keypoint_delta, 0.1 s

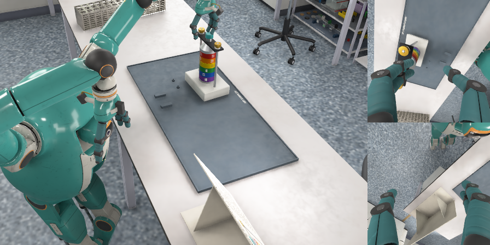R -184 741 793, 0 100 0, 33 0 94, 126, tips 0 -75 146, 12 74 147, -12 74 147. L 86 765 1433, -3 100 3, -75 -1 -66, 59, tips 0 38 146, 12 -38 147, -12 -38 147. Base. Camera 1108, 1 65 76, 100 -1 0

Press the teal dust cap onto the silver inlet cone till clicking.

R500500500 L481493458498500493505500499t500500500i500500500m500500500 B500500500
